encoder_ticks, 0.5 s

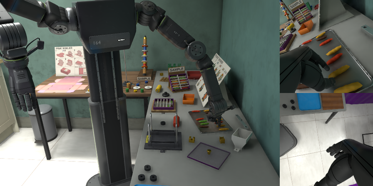R joints -42 129 21 99 119 -68 12, 421 -359 445, -70 -12 -71, 70 13 -71, 81, tips 13 -10 103, 18 89 104, 3 90 105, -11 90 102, -24 88 86. L joints 42 42 -118 39 -88 60 3, 270 534 28, 5 26 -97, 98 -20 0, 10, tips 12 -24 104, 13 -55 106, 6 -37 63, -9 -34 56, -18 -33 50. Torso joints 901. Base. Camera 1219 -265 716, -87 32 -37, 36 93 -6
1568,3518,2283,3177,3402,1276,2189,81,13,-10,103,18,89,104,3,90,105,-11,90,102,-24,88,86,2527,2531,705,2495,1050,2729,2087,10,12,-24,104,13,-55,106,6,-37,63,-9,-34,56,-18,-33,50,901,0,0,2048

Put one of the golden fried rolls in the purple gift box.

1567,3519,2283,3177,3402,1276,2190,81,13,-10,103,18,89,104,3,90,105,-11,90,102,-24,88,86,2497,2493,721,2413,1073,2726,2044,7,12,-26,104,13,-51,106,5,-37,63,-9,-34,55,-18,-33,50,901,0,0,2048
